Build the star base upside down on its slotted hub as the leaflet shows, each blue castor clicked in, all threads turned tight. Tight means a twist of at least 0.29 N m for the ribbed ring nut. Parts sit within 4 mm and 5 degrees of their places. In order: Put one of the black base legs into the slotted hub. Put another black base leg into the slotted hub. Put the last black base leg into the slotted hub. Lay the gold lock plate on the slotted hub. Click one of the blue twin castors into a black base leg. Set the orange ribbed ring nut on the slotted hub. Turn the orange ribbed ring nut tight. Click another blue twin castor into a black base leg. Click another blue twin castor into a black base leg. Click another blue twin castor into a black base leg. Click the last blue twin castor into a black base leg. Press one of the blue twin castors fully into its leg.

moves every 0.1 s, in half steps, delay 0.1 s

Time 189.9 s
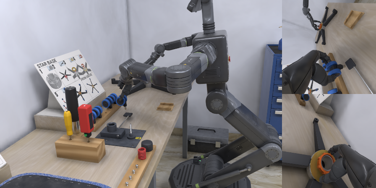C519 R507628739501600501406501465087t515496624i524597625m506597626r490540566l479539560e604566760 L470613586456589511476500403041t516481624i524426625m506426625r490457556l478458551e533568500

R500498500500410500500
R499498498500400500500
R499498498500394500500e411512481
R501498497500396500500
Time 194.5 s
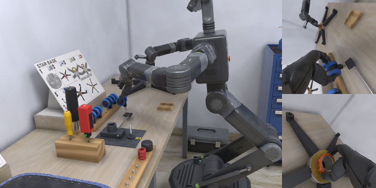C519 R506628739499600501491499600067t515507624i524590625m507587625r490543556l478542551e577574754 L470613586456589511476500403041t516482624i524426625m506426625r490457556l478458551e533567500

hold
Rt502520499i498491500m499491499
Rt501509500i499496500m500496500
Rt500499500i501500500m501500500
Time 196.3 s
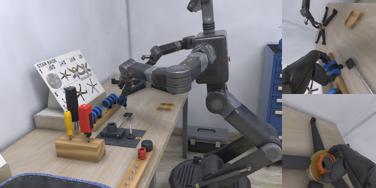C519 R507628739501600501440500580086t515496624i524597625m507597626r490541565l479539559e588571758 L470613586456589511476500403041t516482624i524426625m506426625r490457556l478458551e533568500

R502496499498400501500
R500496500498408501500e556474507
R500496500498414501500
R501496502498420501500
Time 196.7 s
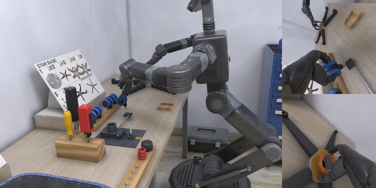C519 R507628739501600501403501522086t515496624i524597625m507597626r490540566l479539559e603567760 L471613586456589511476500403041t516482624i524426625m506426625r490457556l478458551e533568500

R501498502498426501500
R499498503498428501500
R498498501498428501500
R499498498499424503500
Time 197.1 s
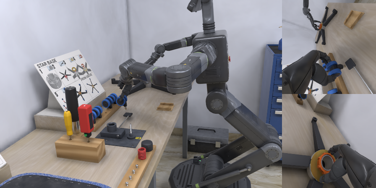C519 R507628739501600501405501468086t515496624i524597625m507597626r490540566l479539559e605566760 L470613586456589511476500403041t516482624i524426625m506426625r490457556l478458551e533568500

R500498500501420502500
R500498500500410500500e440510493
R501498497500408500500
R499496498500420500500
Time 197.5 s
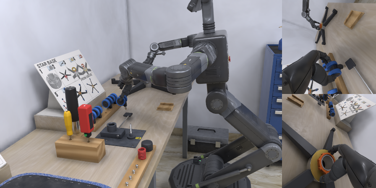C519 R507628739500600501440501420086t515496624i524597625m507597626r490540566l479539559e596568760 L471613586456589510476500403041t516482624i524426625m506426625r490457556l478458551e533568500

R502498499500444500500
R502498499500472500500
hold
hold
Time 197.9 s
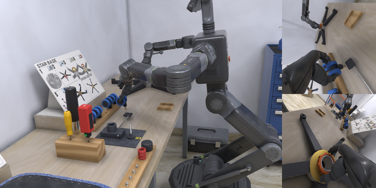C519 R506628739500600500471500404086t515496624i524597625m507597626r490540566l479539559e586570758 L470613586456589511476500403041t516482624i524426625m506426625r490457556l478458551e533568500

Rt500502500i500498500m500498500
Rt500505500i500495500m500496500
Ri500495500
Rt500505500i500495500m500496500
Rt500504500i500495500m500496500
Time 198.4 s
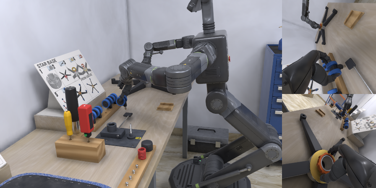C519 R507628739500600500471500404078t515500624i524593625m507594626r490540566l479539559e586570758 L470613586456589511476500403041t516482624i524426625m506426625r490457556l478458551e533568500

Rt500504500i500495500m500495500
Rt500499500i500495500m499500500
Rt500501500i500499500
Rt501509500i500497500m500496499r500500499l500501499
Rt501518500i499493500m500492499r500500497l501501498
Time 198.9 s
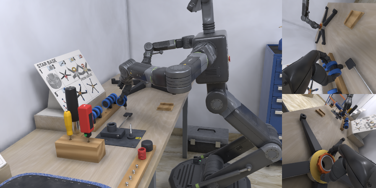C519 R507628739500600500470500404073t515502624i524588625m506592626r490540566l479539559e586570758 L470613586456589511476500403041t516482624i524426625m506426625r490457556l478458551e533568500

R503498501500502500500t501522499i499490500m500489499l501500497
R502498499500522500500i499489500r500500497l501500497
R503498501500550500500t503520499i499487500m500488499r500500497
R503498501500576500500r500500497l500500498e561484514
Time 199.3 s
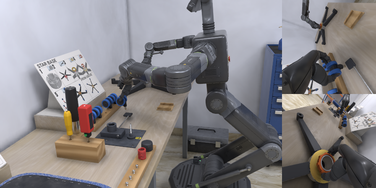C519 R506628739500600501460501408067t514506624i524587625m506590625r490540562l479539556e587570758 L470613586456589511476500403041t516482624i524426625m506426625r490457556l478458551e533568500

R503498501500592500500r500500497l500500498
R504498500499588503500r500500497l500501498
R504498498499574503500
R502498499500552500500r500501498l500501498
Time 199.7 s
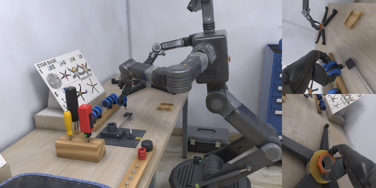C519 R507628739500600500415500447067t514506625i524587626m506590625r490540559l479540554e600567760 L470613586456589511476500403041t516482624i524426625m506426625r490457556l478458551e533568500

R502498499500534500500
R502498499501528502500
R502498499501528502500r499501499l500501499
R502498499500530500500
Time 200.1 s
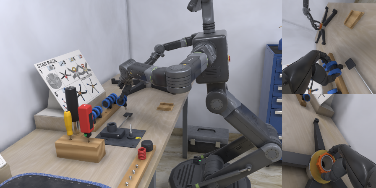C519 R507628739500600501404500472067t514506625i524587626m506589625r490541557l479541552e604566760 L470613586456589511476500403041t516482624i524426625m506426625r490457556l478458551e533568500

R502498499500532500500
R502498499500534500500r500501499
R504498498500534500500
R502498499500534500500
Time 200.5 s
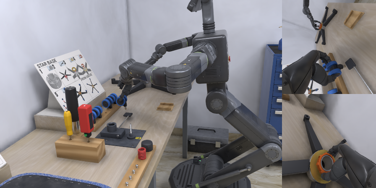C519 R507628739500600501400500495067t514506625i524587626m506589625r490542556l478542551e605565760 L470613586456589511476500403041t516482624i524426625m506426625r490457556l478458551e533568500

R502498499500532500500
R502496499501532502500e491494500
R501496497501532502500
R501498497500534500500
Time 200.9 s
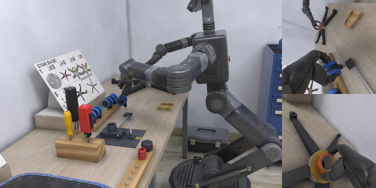C519 R507628739500600501402500518067t515506625i524587626m506589625r490542556l478542551e604565760 L470613586456589510476500403041t516482624i524426625m506426625r490457556l478458551e533568500

R501498497498534501500
R502496499498532501500t504521498r500501499
R502496499500532500500
R501498497502532499500
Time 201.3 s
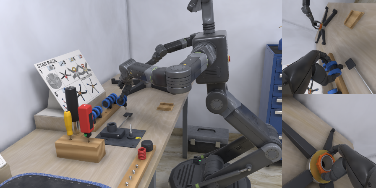C519 R507628739500600500409500541067t515506625i524587626m506589625r490542556l478542551e602566760 L470613586456589510476500403041t516482624i524426625m506426625r490457556l478458551e533568500

R501496497500532500500
R501496497500532500500
R499496498500534500500
R499496498500534500500
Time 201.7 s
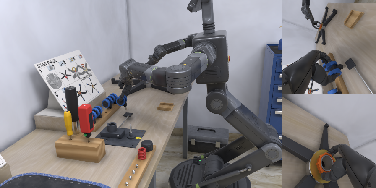C519 R507628739500600500421500562067t515506624i524586626m506589625r490543556l478542551e597567760 L470613586456589510476500403041t516482624i524426625m506426625r490457556l478458551e533568500

R499496498500532500500
R499496498500532500500
R502496499500534500500
R502496499500534500500
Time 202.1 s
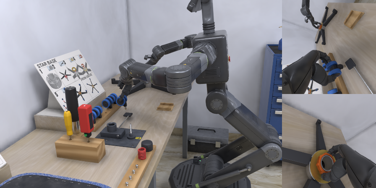C519 R507628739500600500438500578067t513506624i524586626m506589625r490543556l478542551e592569759 L470613586456589510476500403041t516482624i524426625m506426625r490457556l478458551e533568500

R500496500502534499500
R500496500502534499500t507521499i498489499
R502496499500534500500t510522499e468500490
R502498499500492500500t513522499i497490499
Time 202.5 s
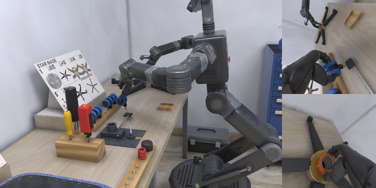C519 R506628739500600501457499590066t508506624i525585626m507590625r490543556l478542551e585570758 L470613586456589510476500403041t516482624i524426625m506426625r490457556l478458551e533568500

Rt515522499m499490499
Rt512523498i497486499m500492499
hold
hold
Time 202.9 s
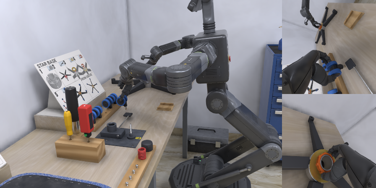C519 R507628739500600501452500588065t515506624i524587625m505586625r490543556l478542551e587569758 L471613586456589511476500403041t516482624i524426625m506426625r490457556l478458551e533568500

hold
R500498500500500500500
hold
hold
Rt506523498i497485499m501493499
R500498500500500500500
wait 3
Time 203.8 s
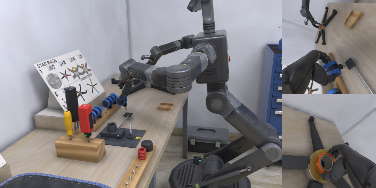C519 R507628739501600500451500587065t515507624i524587625m505585625r490543556l478542551e587569758 L470613586456589511476500403041t516482624i524426625m506426625r490457556l478458551e533567500

R500498500500500500500
hold
Lt502462487i497520495m499517495
hold
Rt504518499i498488500m501495500
Rt502507500i499495500m501498500 L500494500
R499498498501504502500t500499500i500501500m500501500 L499490498500498500500
